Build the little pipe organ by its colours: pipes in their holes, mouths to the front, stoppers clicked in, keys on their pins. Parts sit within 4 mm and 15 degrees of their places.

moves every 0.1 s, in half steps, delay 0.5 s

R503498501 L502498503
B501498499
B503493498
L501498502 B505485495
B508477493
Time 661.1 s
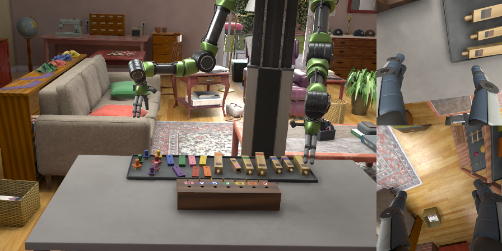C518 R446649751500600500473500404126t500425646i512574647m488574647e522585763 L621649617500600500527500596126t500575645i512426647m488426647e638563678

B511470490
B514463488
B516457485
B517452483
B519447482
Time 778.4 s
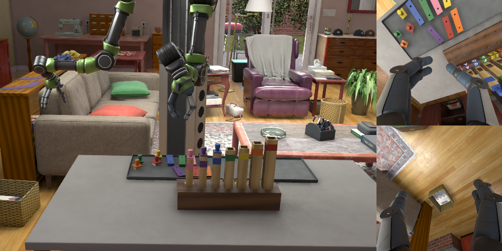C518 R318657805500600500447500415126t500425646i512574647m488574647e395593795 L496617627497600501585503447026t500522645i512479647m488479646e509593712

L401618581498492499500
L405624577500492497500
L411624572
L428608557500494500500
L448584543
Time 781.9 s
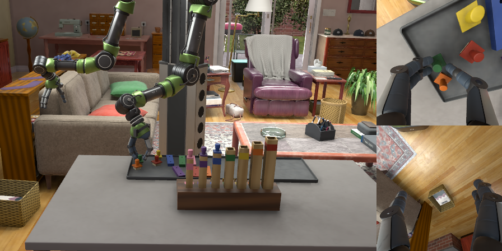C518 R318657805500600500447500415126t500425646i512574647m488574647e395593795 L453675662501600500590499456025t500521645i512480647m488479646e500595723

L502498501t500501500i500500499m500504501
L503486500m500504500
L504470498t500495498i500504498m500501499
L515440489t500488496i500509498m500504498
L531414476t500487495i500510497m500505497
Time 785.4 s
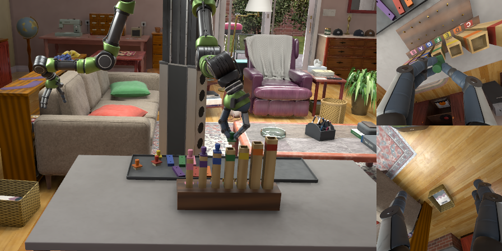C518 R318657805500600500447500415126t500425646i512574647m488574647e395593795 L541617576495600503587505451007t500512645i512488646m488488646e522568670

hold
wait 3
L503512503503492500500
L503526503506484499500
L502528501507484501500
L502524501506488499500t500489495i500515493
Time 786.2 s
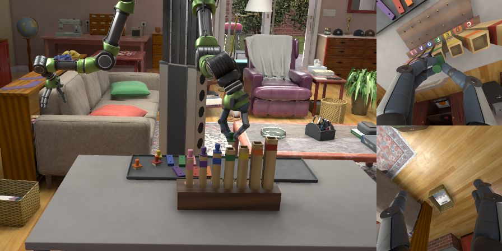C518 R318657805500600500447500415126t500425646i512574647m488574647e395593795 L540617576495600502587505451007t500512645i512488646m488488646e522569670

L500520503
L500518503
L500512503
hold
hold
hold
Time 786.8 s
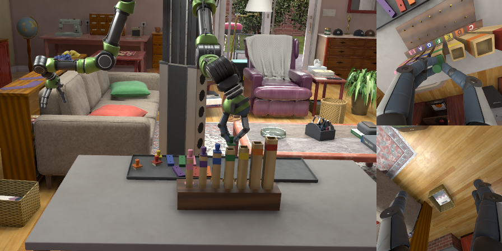C518 R318657805500600500447500415126t500425646i512574647m488574647e395593795 L540621576495600505590506457007t500512645i512488646m488488646e522566668

hold
L502512501t500482492i500519492m500514494
L502526501t500480490i500520490m500515493
L500536503
L502540504
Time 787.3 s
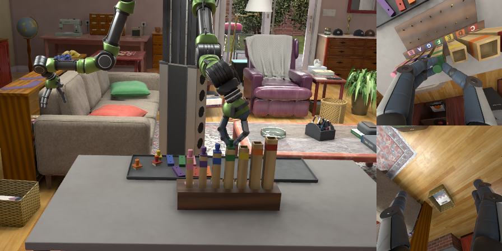C518 R318657805500600500447500415126t500425646i512574647m488574647e395593795 L540624577495600506591507459007t500512645i512489646m488488646e522566667

L501540506
Lt500479489i500517493
L502524504
L502514504
L502510504
hold
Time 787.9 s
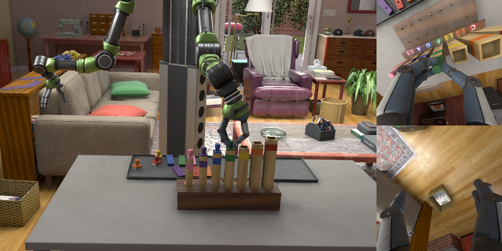C518 R318657806500600500447500415126t500425646i512574647m488574647e395593795 L540625576496600505591506459005t500511644i512489645m488489645e522565666

hold
hold
hold
hold
Lt500485494i500514495m500512496
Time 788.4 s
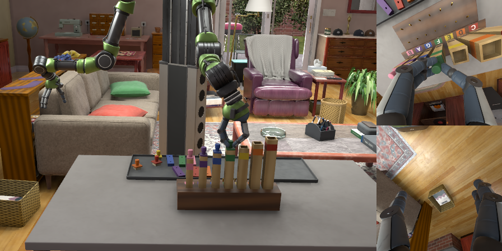C518 R318657805500600500447500415126t500425646i512574647m488574647e394593795 L540626576495600505591506459005t500510643i512488646m488488645e522565666

L502510504t500495498i500505499m500504499
Lt500501500i500499500m500499500
L502508504t500502500i500498500m500498500
L502500504t500503500i500497500m500497500
L501482506t500504500i500496500m500496500
L495460522t500508501i500494500m500494500
L485440542t500508501m500494500
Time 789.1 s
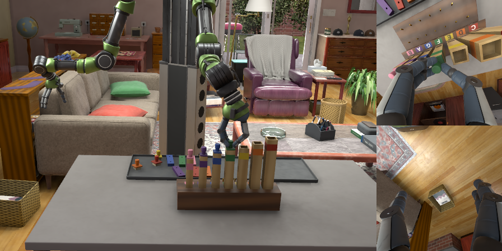C518 R318657805500600500447500415126t500425646i512574647m488574647e394593795 L540625576495600505591506459006t500511644i512487646m488488645e522565667

L465444580498500499500t500505501m500497501
L446460614498502499500
L427490637498502499500t500501501
L415514648498502499500
L410536651
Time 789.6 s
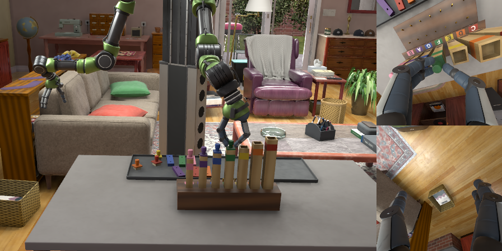C518 R318657805500600500447500415126t500425646i512574647m488574647e395593795 L540624577495600506591507459017t500516644i512482646m488482646e522566668

L405548650
L405558648500500500500
L405564645498502499500
L406570640
L407572639
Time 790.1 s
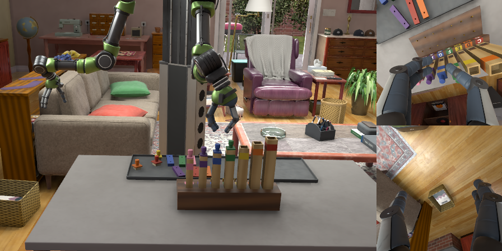C518 R318657805500600500447500415126t500425646i512574647m488574647e395593795 L530618596496600504591505458026t500522645i512479646m488479646e517582685

L407574636500500497500
L405578635
L407580633498502499500
L408584632
L409586630
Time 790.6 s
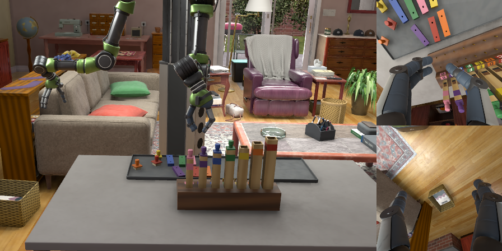C518 R318657805500600500447500415126t500425646i512574647m488574647e395593795 L514627621497600503590504457026t500522645i512479646m488479646e513594712

L411590629500500500500
L413594623498500499500
L417596615
L433586595
L450568573
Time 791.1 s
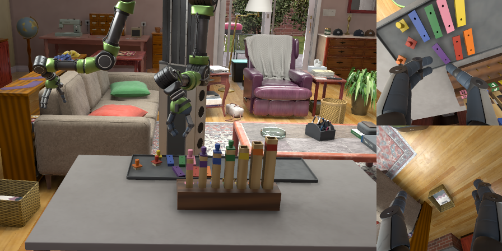C518 R318657805500600500447500415126t500425646i512574647m488574647e394593795 L493643649499600501590501457026t500522645i512479646m488479646e515597733

L471544544
L486524523
hold
hold
L502500501500502500500
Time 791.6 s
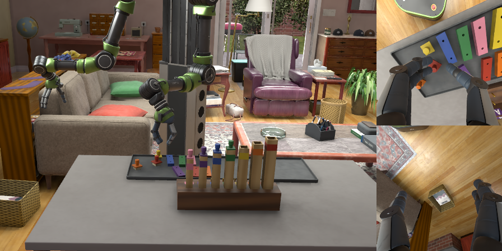C518 R318657805500600500447500415126t500425646i512574647m488574647e394593795 L477661671501600500590499456026t500522645i512479646m488479646e521597741

hold
hold
L498512496499500502500
L496524492
L496534492
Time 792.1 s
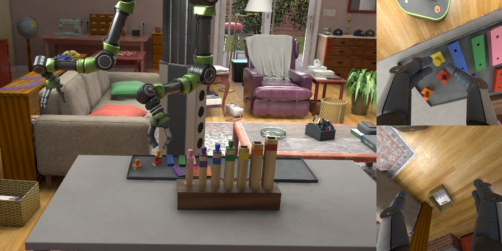C518 R318657805500600500447500415126t500425646i512574647m488574647e394593795 L473667677500600500590500456026t500522645i512479646m488479646e521597741

L499536494
L501534498
L503528500
hold
hold
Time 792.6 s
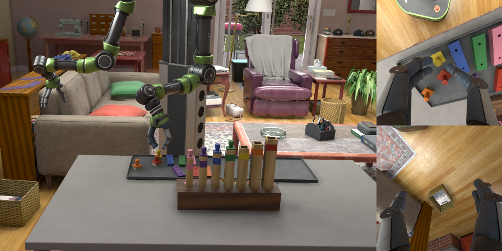C518 R318657805500600500447500415126t500425646i512574647m488574647e394593795 L473667677500600500590500456026t500522645i512479646m488479646e521597740

L503504500
hold
hold
hold
hold
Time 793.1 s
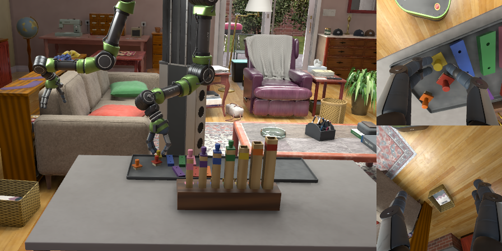C518 R318657805500600500447500415126t500425646i512574647m488574647e394593795 L472674676500600500590500456026t500522645i512479646m488479646e519597739

hold
hold
L504500501
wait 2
L504500501t500495500i500504500m500505500
L506500502
Lt500495500i500504500m500505500
Lt500495500i500504500m500505500
Lt500495500i500504500m500505500
Lt500495500i500504500m500505500
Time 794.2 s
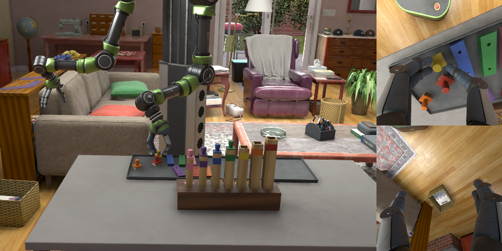C518 R318657805500600500447500415126t500425646i512574647m488574647e394593795 L472675676500600500590500456026t500522645i512479646m488479646e519597739

Lt500499500i500504500m500505500
Lt500497499i500501500m500502499
L502488501t500491496i500505498m500506497
L504472498t500486493i500509496m500510495
L517442483t500485493i500511495m500511495
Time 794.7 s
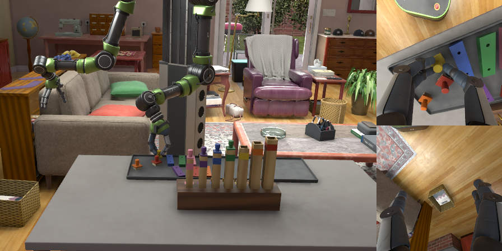C518 R318657805500600500447500415126t500425646i512574647m488574647e394593795 L473675676500600500590500456012t500514646i512485646m488486647e520597739

L532418464500502500500m500511495
L558402437500504500500t500488495i500512496m500511496
L579398412
L597400393500504500500
L606404383499506502500
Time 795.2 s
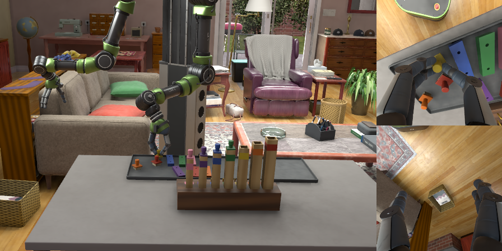C518 R318657805500600500447500415126t500425646i512574647m488574647e394593795 L473674676500600500590500456008t500512645i512486647m488488647e520597740

L610408378499506502500
L611410377499506502500
L611412374500506500500
L612416372500506500500
L613418371500506500500
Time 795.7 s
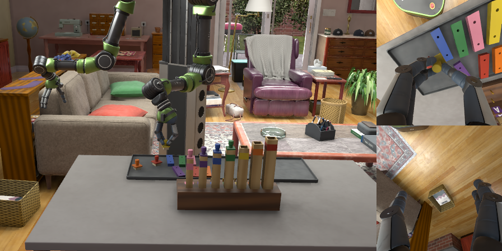C518 R318657805500600500447500415126t500425646i512574647m488574647e394593795 L483657664499600500589501454006t500511644i512486646m488489646e520597740

L613420371500506500500
L613422371
L612422369500506500500
L613426368
L613428368499506502500
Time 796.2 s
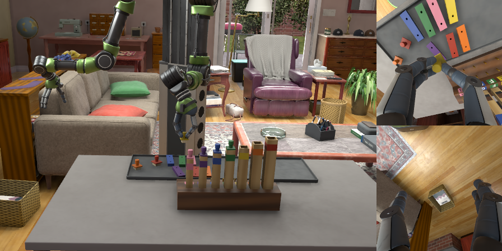C518 R318657805500600500447500415126t500425646i512574647m488574647e394593795 L501641643498600501587502451006t500511644i512486646m488489646e515597730

L613432365499506502500
L613438365
L611452361500506500500i500512495m500510496
L604466363
L585486383499504502500
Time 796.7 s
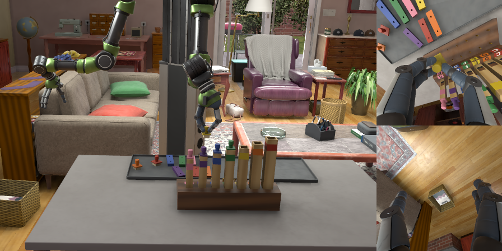C518 R318657805500600500447500415126t500425646i512574647m488574647e394593795 L521627618497600502585503448006t500511644i512486646m488489646e516592706

L562498411
L536504447
hold
hold
L500500500
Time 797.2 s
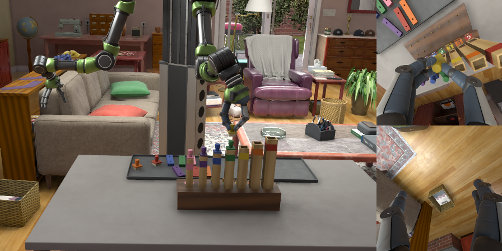C518 R318657805500600500447500415126t500425646i512574647m488574647e395593795 L544615589496600503583505445006t500511644i512486646m488489646e523578681

hold
hold
L498516499503506500500
L497530497506510499500
L496534499506510499500
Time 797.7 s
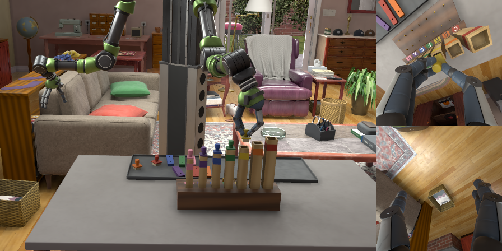C518 R318657805500600500447500415126t500425646i512574647m488574647e395593795 L552615577495600503583505444006t500511644i512486646m488489646e528569671

L497526500
L499520502i500513494
L500518503
hold
Lt500491497i500511496m500508497
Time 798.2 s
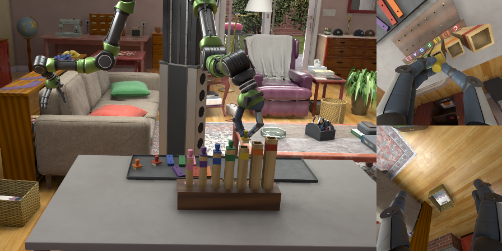C518 R318657805500600500447500415126t500425646i512574647m488574647e395593795 L552617577496600503581505442006t500511644i512486646m488489646e528568670

Lt500493498i500509496m500506498
hold
Lt500492497
hold
hold
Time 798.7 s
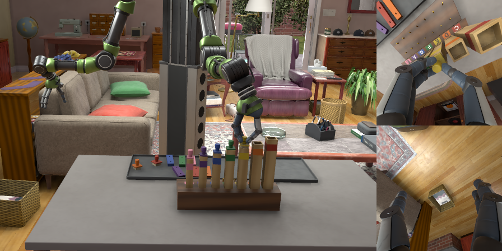C518 R318657805500600500447500415126t500425646i512574647m488574647e395593795 L552622577496600505580506440006t500511644i512487646m488489646e528568670

hold
hold
L499498504
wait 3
L500510503t500489496i500510496m500507497
L502524501t500486494i500512495m500510496
L500534503i500513495
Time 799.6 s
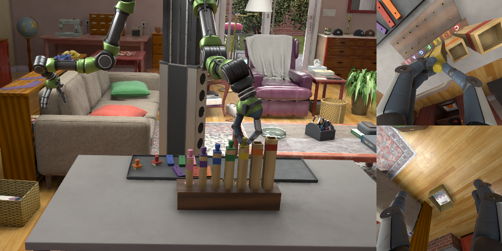C518 R318657805500600500447500415126t500425646i512574647m488574647e395593795 L552622576496600505580506440007t500512645i512487646m488489646e527568670

L500538503t500485493i500514494m500512495
L499538504t500484493i500517493m500513494
Lt500480490i500516494m500515493
L500524503t500480490i500517494m500516493
L500512503
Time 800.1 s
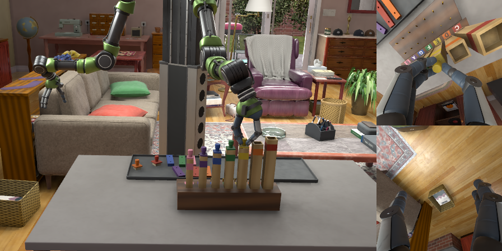C518 R318657805500600500447500415126t500425646i512574647m488574647e395593795 L551623577496600505580506440006t500512645i512487646m488490646e527568670

L502510504
L501510506
hold
hold
hold
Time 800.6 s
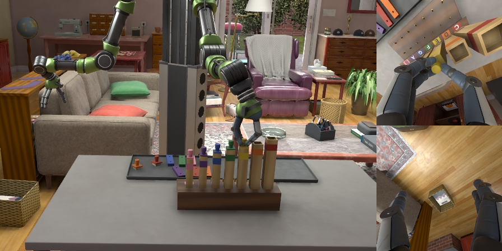C518 R318657806500600500447500415126t500425646i512574647m488574647e394592795 L551624576497600504580505440005t500510644i512486645m488490645e527567669

hold
L500510503t500485493i500513495m500512495
Lt500495498i500505499m500504499
Lt500501500i500499500m500499500
L500508503t500502500i500498500m500498500
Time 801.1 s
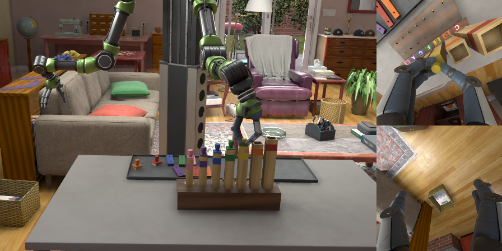C518 R318657805500600500447500415126t500425646i512574647m488574647e394593795 L551624577496600505580506440005t500510644i512486646m488490646e527568670

L500498503t500503500i500497500m500497500
L501480506t500504500i500497500m500496500
L497448519500504500500t500509501i500494500m500491500
L493416536500508500500t500509501m500492500
L478396570500516500500t500506501i500498500
L461392600500522500500i500501500
L433410624500528500500
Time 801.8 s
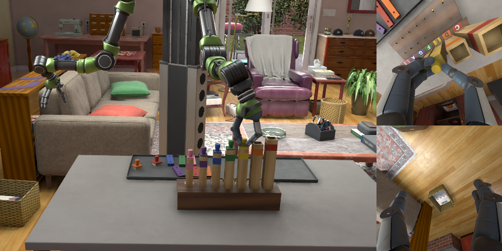C518 R318657805500600500447500415126t500425646i512574647m488574647e394593795 L551624576496600505580506440011t500513644i512482646m488487646e527568670

L408436635500530500500t500500501m500500501
L386472637500530500500
L372502631500530500500
L363530623499530502500
L358550613499530502500
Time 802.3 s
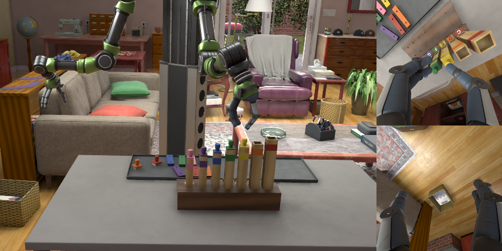C518 R318657805500600500447500415126t500425646i512574647m488574647e395593795 L548608586497600505575506434026t500522645i512479646m488479646e526574676

L357568605499530502500
L357578597500530500500
L360588589500530500500
L361596582499530502500
L362602578499532502500
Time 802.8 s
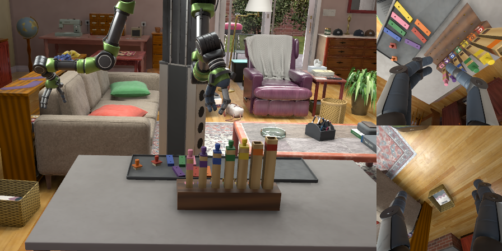C518 R318657805500600500447500415126t500425646i512574647m488574647e395593795 L528604608498600504562504422026t500522646i512479646m488479647e518588696

L363608573499532502500
L366612570499530502500
L367616566499530502500
L369620563499530502500
L370622558499530502500
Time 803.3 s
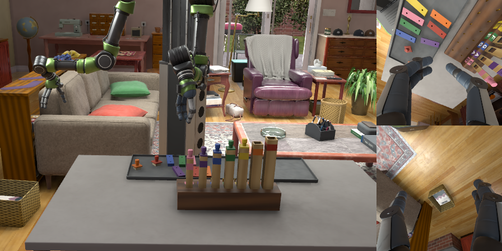C518 R318657805500600500447500415126t500425646i512574647m488574647e395593795 L498621628499600503544503410026t500522646i512479646m488479647e513595718

L374628557496530502500
L384626551496528502500
L404610543497524503500
L430586530499520502500
L459554518
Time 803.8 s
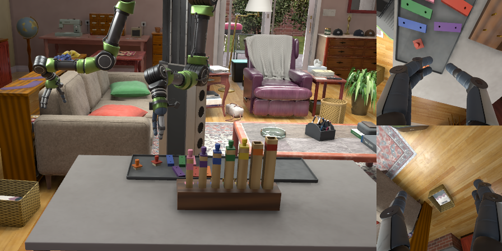C518 R318657805500600500447500415126t500425646i512574647m488574647e394593795 L475640639500600502527502404026t500522646i512479646m488479647e513597729

hold
hold
L500504503
hold
hold
